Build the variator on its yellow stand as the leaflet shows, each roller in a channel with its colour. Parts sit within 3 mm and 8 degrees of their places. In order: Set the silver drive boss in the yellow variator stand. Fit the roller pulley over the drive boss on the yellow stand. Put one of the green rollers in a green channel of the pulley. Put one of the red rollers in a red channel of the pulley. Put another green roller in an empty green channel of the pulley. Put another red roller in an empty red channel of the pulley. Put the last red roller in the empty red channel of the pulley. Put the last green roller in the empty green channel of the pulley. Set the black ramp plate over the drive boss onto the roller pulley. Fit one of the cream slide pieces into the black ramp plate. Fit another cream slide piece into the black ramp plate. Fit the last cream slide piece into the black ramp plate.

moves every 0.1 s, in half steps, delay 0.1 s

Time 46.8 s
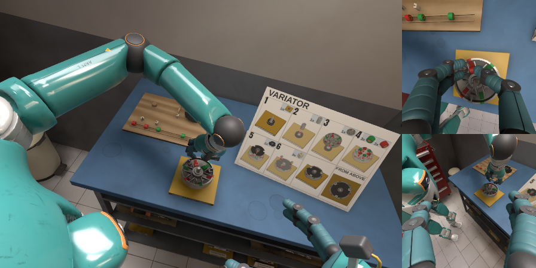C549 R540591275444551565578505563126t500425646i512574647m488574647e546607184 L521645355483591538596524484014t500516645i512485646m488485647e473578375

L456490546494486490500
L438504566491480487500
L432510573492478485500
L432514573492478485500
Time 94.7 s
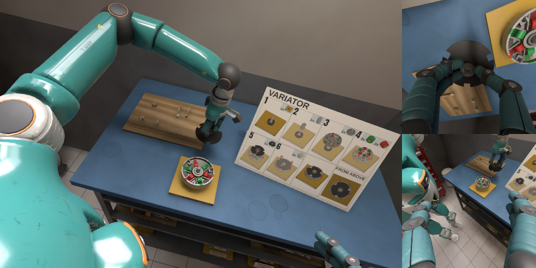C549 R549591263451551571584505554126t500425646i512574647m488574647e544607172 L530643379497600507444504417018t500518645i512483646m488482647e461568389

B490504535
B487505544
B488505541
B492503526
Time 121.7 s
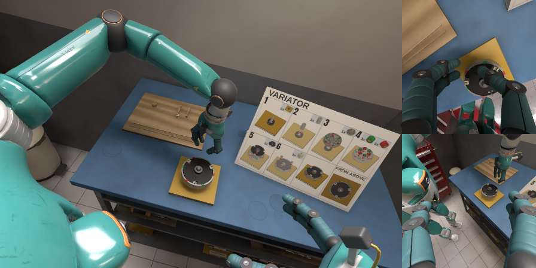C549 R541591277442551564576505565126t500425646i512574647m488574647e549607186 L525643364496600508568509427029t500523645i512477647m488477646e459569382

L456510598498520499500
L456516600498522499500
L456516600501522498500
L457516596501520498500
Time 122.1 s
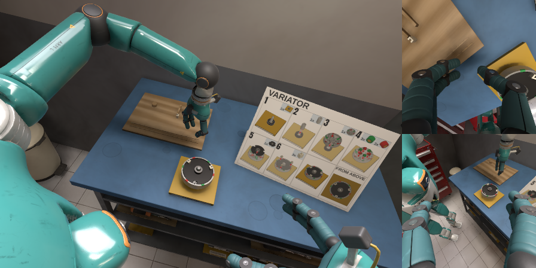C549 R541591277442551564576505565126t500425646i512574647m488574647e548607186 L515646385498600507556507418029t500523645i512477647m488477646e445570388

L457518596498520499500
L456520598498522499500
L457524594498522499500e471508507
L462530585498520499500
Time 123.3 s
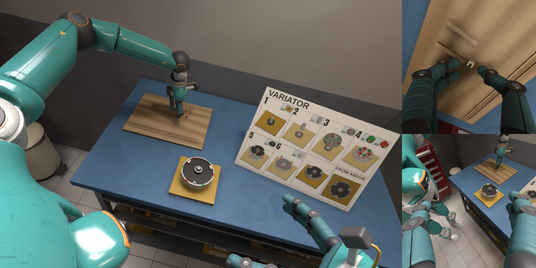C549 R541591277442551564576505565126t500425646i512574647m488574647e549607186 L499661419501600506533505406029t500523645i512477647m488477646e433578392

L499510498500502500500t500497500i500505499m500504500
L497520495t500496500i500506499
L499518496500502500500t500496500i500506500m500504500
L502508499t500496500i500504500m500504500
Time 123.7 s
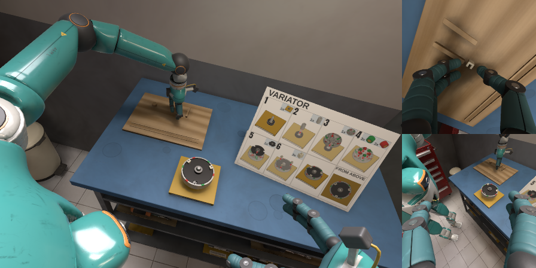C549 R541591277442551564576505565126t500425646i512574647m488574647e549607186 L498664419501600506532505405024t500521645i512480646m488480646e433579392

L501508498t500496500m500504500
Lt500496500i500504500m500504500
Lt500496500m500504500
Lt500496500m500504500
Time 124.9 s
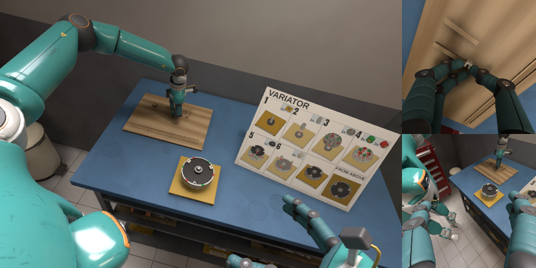C549 R541591276442551564576505565126t500425646i512574647m488574647e549607186 L499664419502600507532506405004t500509645i512483646m488493647e433579392

Lt500493498i500503500m500502499
Lm500502499
Lt500495498i500502500
L500506500i500502500
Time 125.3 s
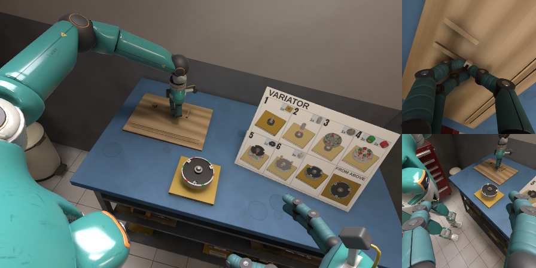C549 R541591276442551564576505565126t500425646i512574647m488574647e549607186 L499664419502600507532506405000t500507645i512484645m488495646e433579392

L500502500t500497499i500502500
L501486498499498502500
L502462492499496502500
L506446477500486500500t500497499i500502500m500502499
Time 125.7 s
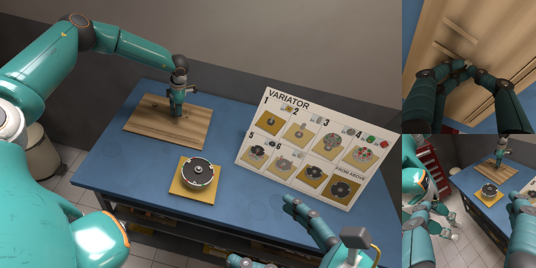C549 R541591277442551564576505565126t500425646i512574647m488574647e549607186 L499663418501600506532506406000t500505644i512485645m488495646e433578392

L509452453500474500500t500497499i500502500m500503499
L516462436500466500500t500501502i500502502m500501501
L516470434500464500500i500502501
L516472436500464500500i500503501e512478495
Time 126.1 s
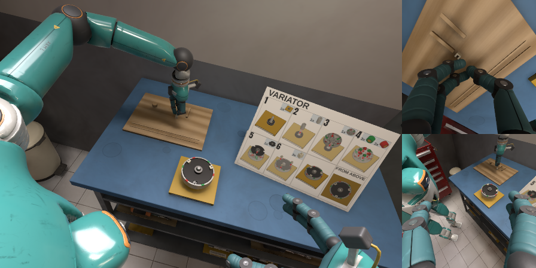C549 R541591277442551564576505565126t500425646i512574647m488574647e549607186 L501653409500600506548506412000t500504644i512487646m488495646e432573391

L516474436499464502500i500505500
L516474434498464501500i500505500
L517476432498464499500i500505500
L517478432500464500500t500499499i500501499
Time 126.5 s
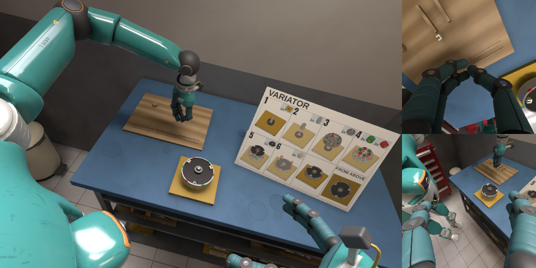C549 R541591277442551564576505565126t500425646i512574647m488574647e549607186 L505647395498600506570505429000t500506646i512491647m488495647e434569390

L514480433499464502500t500496498i500502499m500503499
L516484434500464500500t500494497i500503498m500505498
L517486432500462500500t500491496i500505498m500508497
L517488432500462500500t500497499i500501500m500503499e534488489
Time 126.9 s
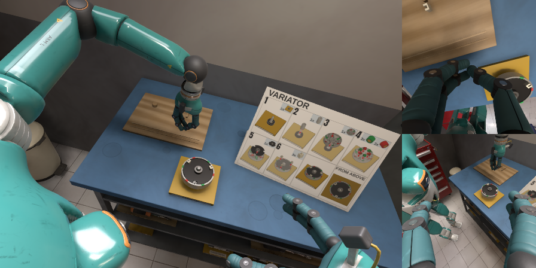C549 R541591277442551564576505565126t500425646i512574647m488574647e549607186 L508643380497600505586505450000t500504645i512493646m488496647e439567389

L516490434500464500500t500498499e535488487
L516494434499464502500e537492487
L516496434498464501500t500499499m500502499e539494486
L515500431498464499500
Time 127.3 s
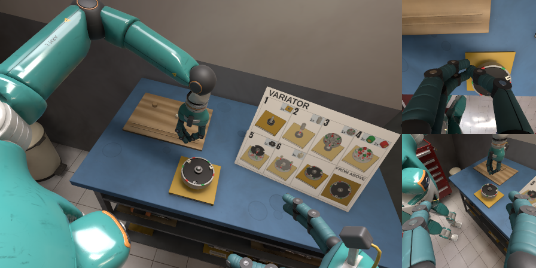C549 R541591277442551564576505565126t500425646i512574647m488574647e549606186 L512640365496600505597505475000t500504645i512494646m488496647e447565386

L515498431500464500500t500498499
L517502432500464500500
L517504430500462500500
L517506432500464500500
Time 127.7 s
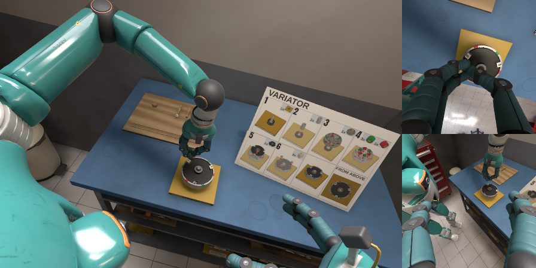C549 R541591277442551564576505565126t500425646i512574647m488574647e549607186 L516640350495600503600505503000t500504645i512494646m488496647e456565382

L517508432500464500500
L513520445498470499500
L507534467498482499500
L501536488
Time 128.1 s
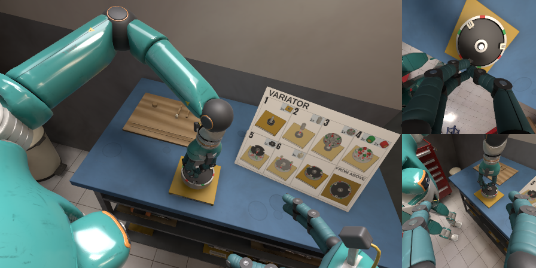C549 R541591277442551564576505565126t500425646i512574647m488574647e549607186 L520643336494600502596505528000t500504645i512494646m488496647e466565377

L501522496
L500508500
hold
hold
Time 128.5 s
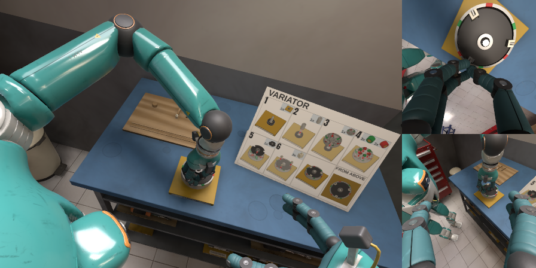C549 R541591277442551564576505565126t500425646i512574647m488574647e549607186 L520648334494600501595505531000t500504645i512494646m488496647e468568376

hold
L497490518t500499500i500499500m500501499
L491482539t500506500i500494500m500494499e472484513
L485486570t500514501i500488501m500487500
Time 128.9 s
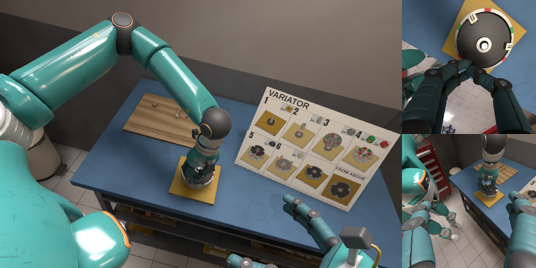C549 R541591277442551564576505565126t500425646i512574647m488574647e549607186 L520646337494600501595505530000t500504645i512493646m488496647e467568377

L478498594t500516500i500487500m500485500
L475508605
L479506604t500506500i500495500
L478506602
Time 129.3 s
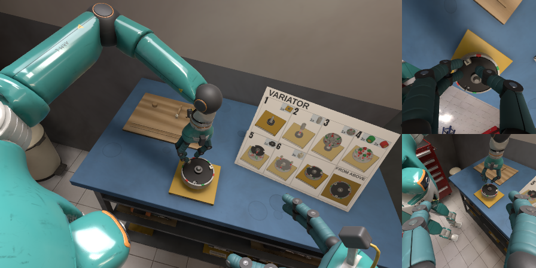C549 R541591277442551564576505565126t500425646i512574647m488574647e548607186 L515646357494600501595505530021t500520645i512481646m488482646e455567383

L478506602502498501500
L478508602e459502514
L479512600e464502511
L479512600500500500500e468506510
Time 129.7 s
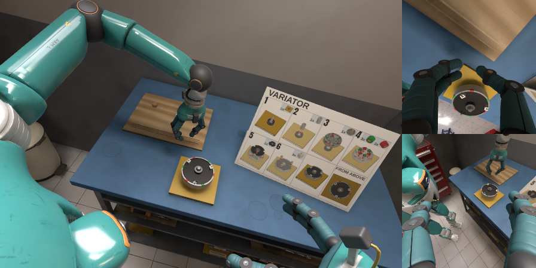C549 R541591277442551564576505565126t500425646i512574647m488574647e548607186 L509648379494600501595505531023t500521645i512480646m488480646e444568388

L478514602
L479514600
L479514600
L480518594
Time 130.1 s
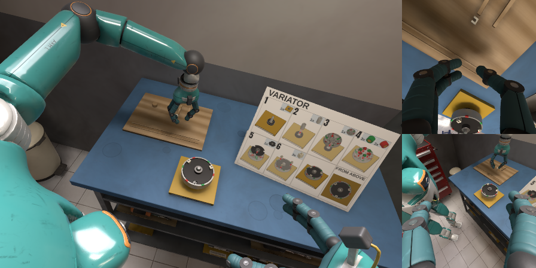C549 R541591277442551564576505565126t500425646i512574647m488574647e549607186 L504650401494600501595506531023t500521645i512480646m488480646e438571390

L482526586
L488542557
L496554524
L498540506
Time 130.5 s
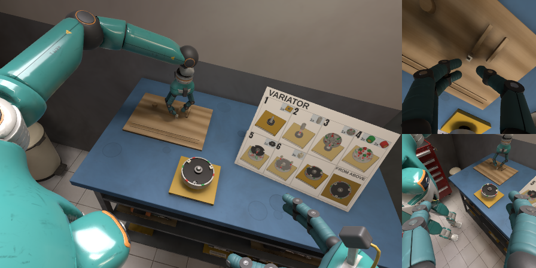C549 R541591277442551564576505565126t500425646i512574647m488574647e549607186 L501658417494600501595506531024t500521645i512480646m488480646e438576391

L499516502
hold
hold
hold
L499512496498498499500t500495500i500505500m500505500
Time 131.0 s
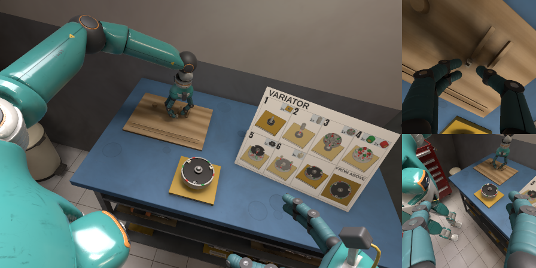C549 R541591277442551564576505565126t500425646i512574647m488574647e549607186 L500661417494600502595505531024t500521645i512480646m488480646e439578391

L497520495498496499500
L497518497t500495500
L498510499t500495500i500505500m500505500
Lt500495500i500505500m500505500
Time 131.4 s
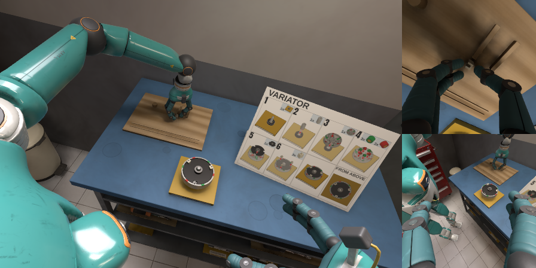C549 R541591277442551564576505565126t500425646i512574647m488574647e549607186 L500664417494600501594505533015t500516645i512484647m488484647e439579391

Lt500495500i500505500m500505500
Lt500495500i500505500m500505500
Lt500495500i500505500m500505500
Lt500500499i500500499m500505500
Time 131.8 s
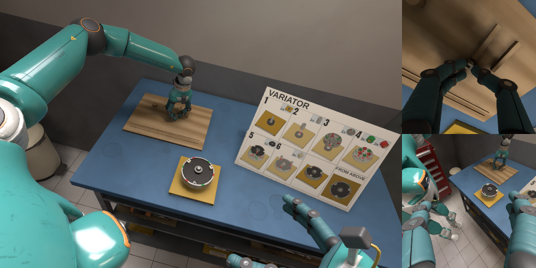C549 R541591277442551564576505565126t500425646i512574647m488574647e549607186 L500665417494600501594505533005t500511646i512488647m488489647e439580391

Lt500501499i500500499m500505500
Lt500496498i500505498m500501499
Lt500492497i500507498m500502498
Lt500489496i500509497m500503497
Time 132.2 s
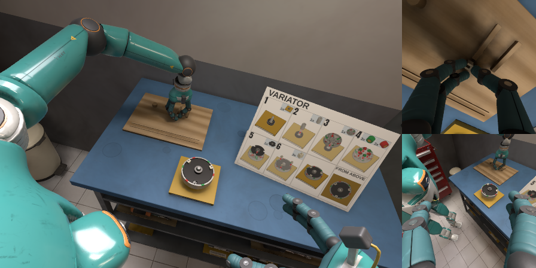C549 R541591277442551564576505565126t500425646i512574647m488574647e549607186 L500665417494600501594505533003t500511645i512488647m488494647e439580391

Lt500491497
Lt500493497
Li500510497
Li500510496
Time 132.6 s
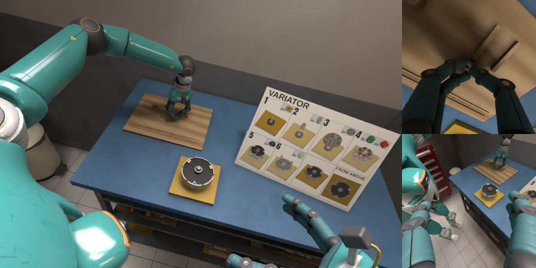C549 R541591277442551564576505565126t500425646i512574647m488574647e549607186 L500665417494600501594505533000t500508645i512488647m488496644e439580391

L500498500m500501500
L498494499
L489488495
L479486492
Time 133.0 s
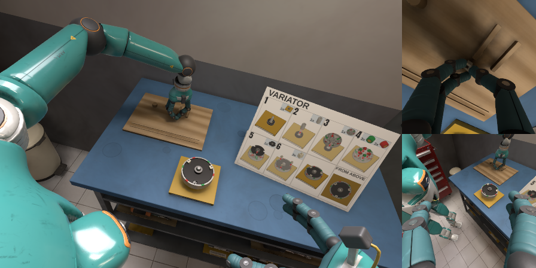C549 R541591277442551564576505565126t500425646i512574647m488574647e549607186 L500664417494600501594505533000t500508645i512489647m488497644e439579391

L475498491
L479510492
L489514495
L496508499
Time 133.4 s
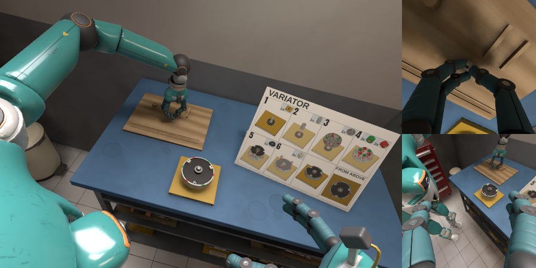C549 R541591277442551564576505565126t500425646i512574647m488574647e549607186 L495664415494600501594505533000t500508645i512489647m488497644e434578392

L500504500
Le504494499
hold
hold
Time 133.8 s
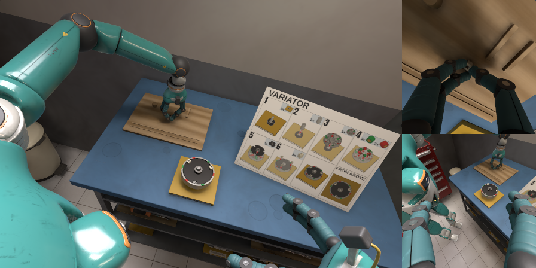C549 R541591277442551564576505565126t500425646i512574647m488574647e549607186 L495665415494600501594505533000t500508645i512489647m488497644e434577392

Lt500496498i500508497
Lt500499499i500503499
Lt500501500i500499500m500499500
Lt500502500i500498500m500497500
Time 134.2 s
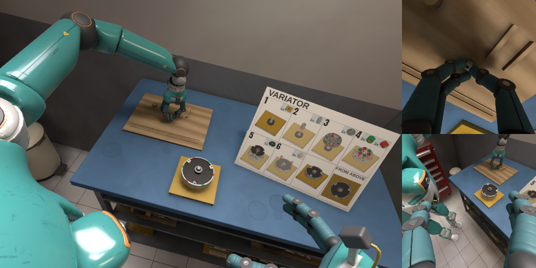C549 R541591277442551564576505565126t500425646i512574647m488574647e549607186 L495665415494600501594505533000t500509645i512489647m488497644e434577392

Lt500503500i500496500m500496500
Lt500504500i500496500m500495501
Lt500508500i500493499m500490501
Li500496500m500490502
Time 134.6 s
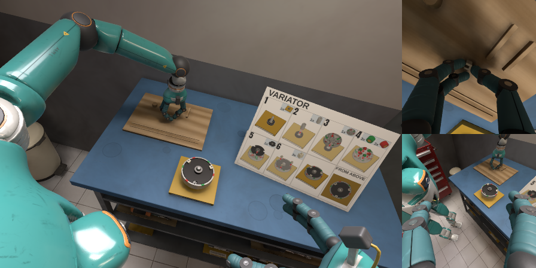C549 R541591277442551564576505565126t500425646i512574647m488574647e549607186 L495665415494600501594505533005t500512645i512485647m488494644e434577392

Lm500491501
Li500501500m500495501
Li500501500m500497501
L500494500
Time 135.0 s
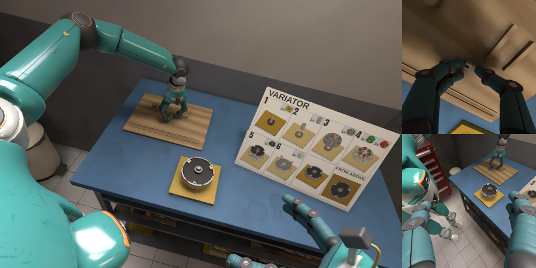C549 R541591277442551564576505565126t500425646i512574647m488574647e549607186 L495665415494600501594505533019t500518645i512481647m488484646e434577392

L500486500
L500476500
L500470500
L500478500
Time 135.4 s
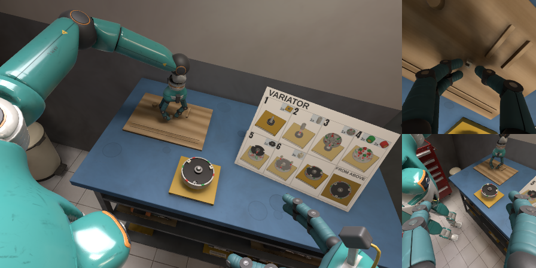C549 R541591277442551564576505565126t500425646i512574647m488574647e549607186 L495662415494600501594505533019t500518645i512482647m488482647e434576392

hold
hold
hold
L499500502502516501500t500505501i500496500m500495500
L499500502502532501500
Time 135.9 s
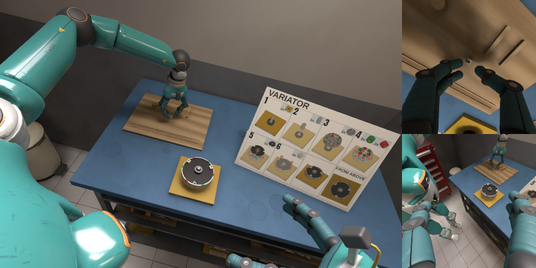C549 R541591277442551564576505565126t500425646i512574647m488574647e549607186 L495659415494600501594505533019t500518645i512482647m488482647e433575391

L498502501500538500500
L498502499498538499500t500502500
L500502500501538498500
L499502502501538498500
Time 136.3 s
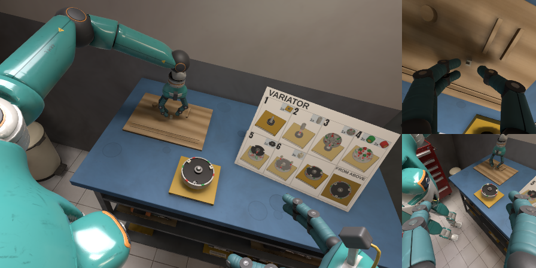C549 R541591277442551564576505565126t500425646i512574647m488574647e549607186 L494660415494600502600506507028t500523646i512478647m488478647e432575392

L498502501500538500500
L498500501500536500500
L498500499500536500500
L498500499500538500500
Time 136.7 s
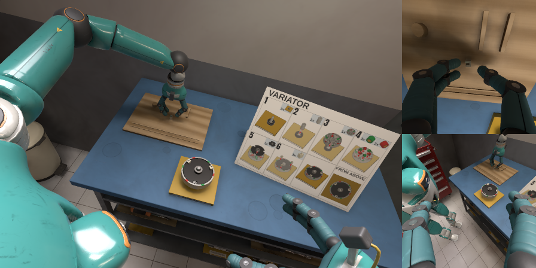C549 R541591277442551564576505565126t500425646i512574647m488574647e549607186 L494660415496600504598505479028t500523646i512478647m488477647e431575392

L498502501500538500500
L498502501500536500500
L499502502500536500500
L499500502500538500500e496494499
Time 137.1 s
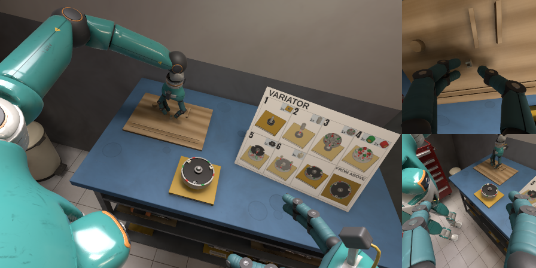C549 R541591277442551564576505565126t500425646i512574647m488574647e549607186 L494660415496600505588506452028t500523646i512478647m488477647e430576392

L498500499500538500500
L498500499500536500500
L498504501498536499500
L499502502499538498500
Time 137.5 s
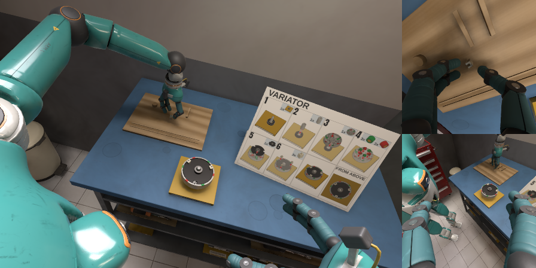C549 R541591277442551564576505565126t500425646i512574647m488574647e549607186 L493660416498600506571506429029t500523646i512478647m488477647e429575392

L498500501501538498500
L498500501500538500500
L498502501500536500500
L500502500500534500500
